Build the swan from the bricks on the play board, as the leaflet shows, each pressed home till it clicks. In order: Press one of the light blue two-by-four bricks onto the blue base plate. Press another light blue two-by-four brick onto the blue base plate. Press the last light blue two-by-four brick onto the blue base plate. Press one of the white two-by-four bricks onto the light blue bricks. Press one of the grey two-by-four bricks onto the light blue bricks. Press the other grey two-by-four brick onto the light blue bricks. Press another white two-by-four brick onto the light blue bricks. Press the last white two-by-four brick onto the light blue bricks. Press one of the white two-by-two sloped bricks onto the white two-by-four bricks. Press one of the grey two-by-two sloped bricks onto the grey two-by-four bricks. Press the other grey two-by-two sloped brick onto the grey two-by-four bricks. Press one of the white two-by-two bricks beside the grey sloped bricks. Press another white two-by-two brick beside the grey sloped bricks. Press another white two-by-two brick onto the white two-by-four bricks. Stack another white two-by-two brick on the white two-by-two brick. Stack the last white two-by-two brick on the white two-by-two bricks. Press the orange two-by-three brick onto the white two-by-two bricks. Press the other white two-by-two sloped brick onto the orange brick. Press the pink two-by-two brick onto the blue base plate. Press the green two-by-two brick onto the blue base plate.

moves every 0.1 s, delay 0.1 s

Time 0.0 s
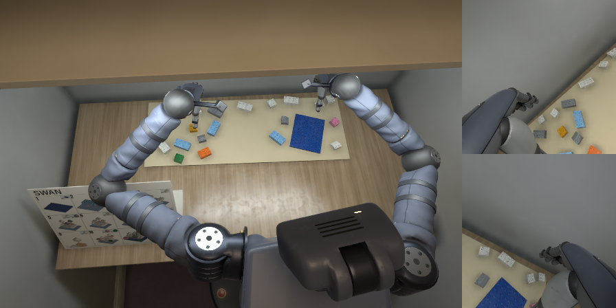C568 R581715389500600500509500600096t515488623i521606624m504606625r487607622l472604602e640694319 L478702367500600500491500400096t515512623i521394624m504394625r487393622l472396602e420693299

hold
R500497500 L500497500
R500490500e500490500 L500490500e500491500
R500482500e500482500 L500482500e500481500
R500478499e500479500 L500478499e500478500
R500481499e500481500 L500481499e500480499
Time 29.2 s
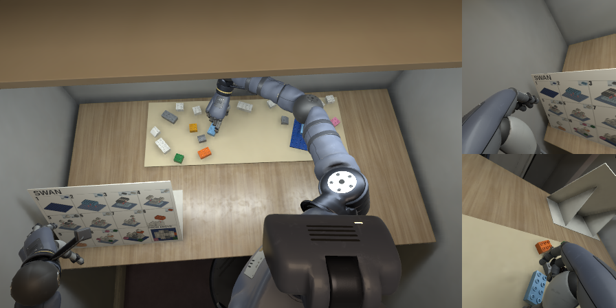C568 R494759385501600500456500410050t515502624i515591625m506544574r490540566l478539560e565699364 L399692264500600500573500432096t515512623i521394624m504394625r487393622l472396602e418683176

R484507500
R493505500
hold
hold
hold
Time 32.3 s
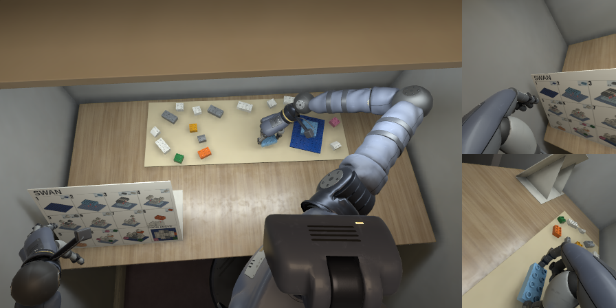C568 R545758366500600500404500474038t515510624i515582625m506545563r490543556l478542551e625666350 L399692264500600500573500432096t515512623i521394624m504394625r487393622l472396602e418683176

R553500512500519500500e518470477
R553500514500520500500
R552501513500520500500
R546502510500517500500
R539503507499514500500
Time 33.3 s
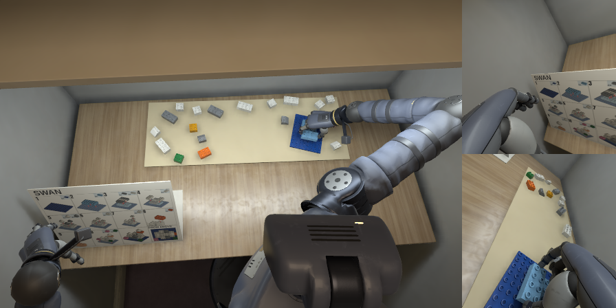C568 R585761373500600500403500525038t515510624i515582625m506545563r490543556l478542551e638650331 L399692264500600500573500432096t515512623i521394624m504394625r487393622l472396602e418683176

hold
Rt504532494
hold
R499500499501500500500
R498501498
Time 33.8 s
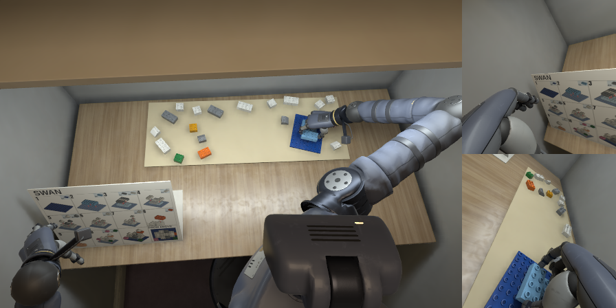C568 R585761373500600500403500525038t516510624i515582625m506545563r490543556l478542551e638650331 L399692264500600500573500432096t515512623i521394624m504394625r487393622l472396602e418683176

R498504498501501501500
R499508499
R500511501501500500500
R501511501
R500508501
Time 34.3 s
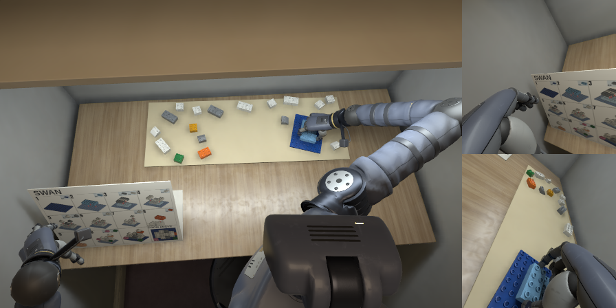C568 R585764372499600502403499526038t517510624i515582625m506545563r490543556l478542551e639653332 L399692264500600500573500432096t515512623i521394624m504394625r487393622l472396602e418683176

R500506500t501532494
R500505500
R500504500
R500505500
R500507500499500500500
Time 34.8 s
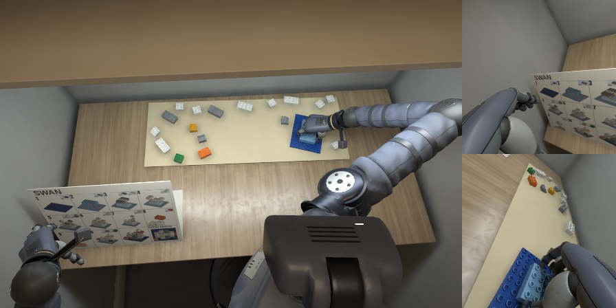C568 R585767372499600502403499526038t516510624i515582625m506545563r490543556l478542551e639655333 L399692263500600500573500432096t515512623i521394624m504394625r487393622l472396602e418683176

hold
hold
hold
R500503500
R500500500
R500498500
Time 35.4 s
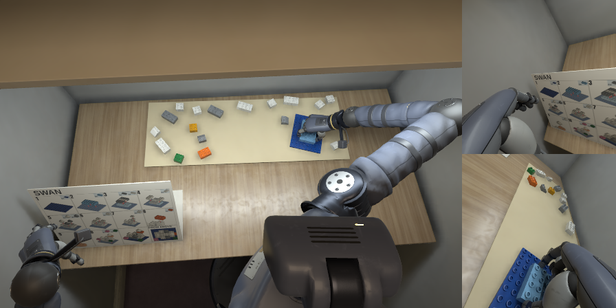C568 R585767372500600501403499526038t516510624i515582625m506545563r490543556l478542551e638655333 L399692263500600500573500432096t515512623i521394624m504394625r487393622l472396602e418683176

R500496500
R499495499
R500495499
hold
R500499500
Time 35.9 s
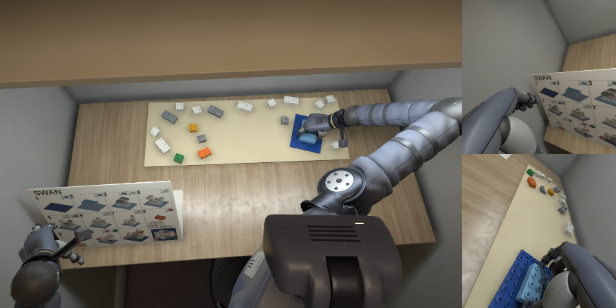C568 R585765372499600501403499526038t516510624i515582625m506545563r490543556l478542551e639653332 L399692263500600500573500432096t515512623i521394624m504394625r487393622l472396602e418683176

hold
hold
R501501501500499499500
R501502501500498499500
R500503501
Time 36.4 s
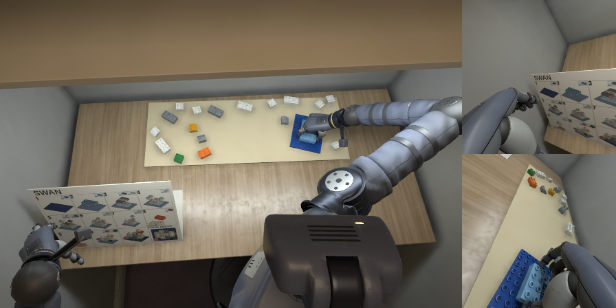C568 R585765372500600501403500525038t516510624i515582625m506545563r490543556l478542551e638653333 L399692263500600500573500432096t515512623i521394624m504394625r487393622l472396602e418683176

R500503501
R500504500
R500504499
R500504500
R500504500
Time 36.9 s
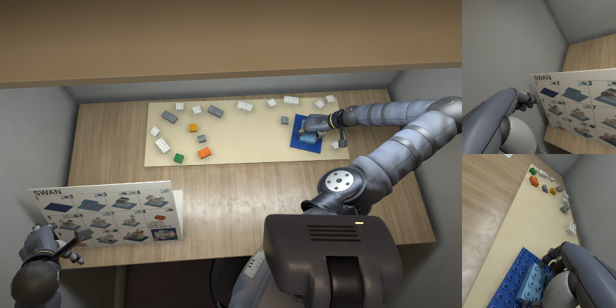C568 R585767373500600501403500524038t516510624i515582625m506545563r490543556l478542551e638655334 L399692264500600500573500432096t515512623i521394624m504394625r487393622l472396602e418683176

R500505500
R500506500
R500506500
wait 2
R501508500t502539491i504462490
R501509499t502541490i504461489
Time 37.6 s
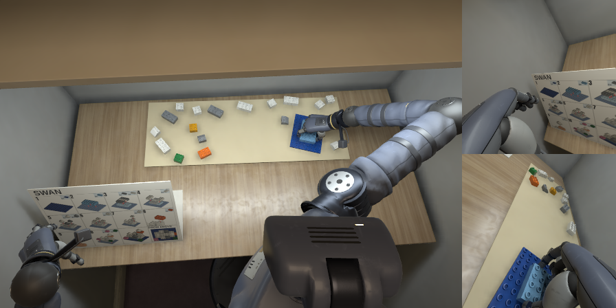C568 R585767373500600501403500524039t515510624i515582625m506545563r490543556l478542551e638655334 L399692263500600500573500432096t515512623i521394624m504394625r487393622l472396602e418683176

R501510499499500499500t503541490i505460489
R501510500
R501510497500500501500
R500509494
R501509499499499501500
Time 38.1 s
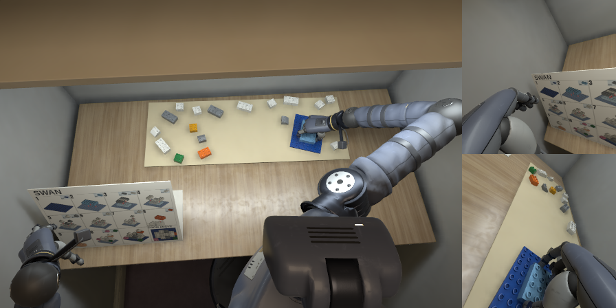C568 R585768372499600502403499525038t514510624i516582625m506545563r490543556l478542551e638656334 L399692263500600500573500432096t515512623i521394624m504394625r487393622l472396602e418683176

R501510504
R500509499498499498500
R498509494498499495500
R499510499
R502509504
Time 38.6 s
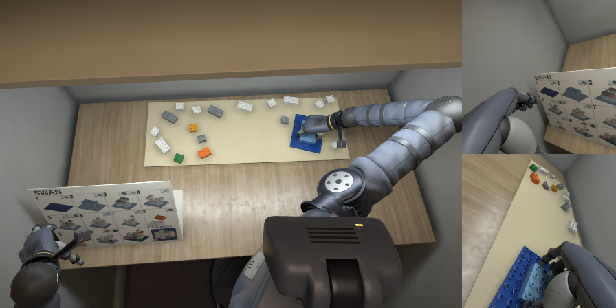C568 R585768372503600501403502525038t515510624i516582625m506545563r490543556l478542551e637655335 L399692263500600500573500432096t515512623i521394624m504394625r487393622l472396602e418683176

R502509502500499500500
R501510498500499501500
hold
R501509498
hold
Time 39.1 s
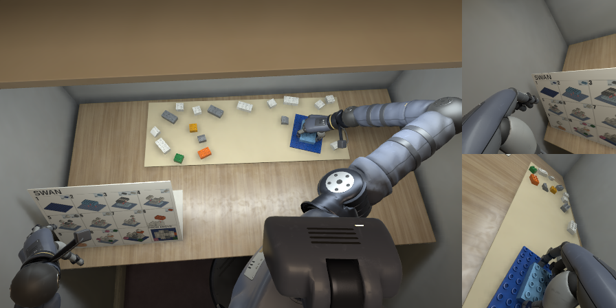C568 R585768373501600501403500524038t516510624i517581625m506545563r490543556l478542551e638656334 L399692263500600500573500432096t515512623i521394624m504394625r487393622l472396602e418683176

hold
R501506499e501506500
R501503500500499500500t502532494i502469493
R500501500t500511499i500489499
R500500500500500501500t500499500i500501500
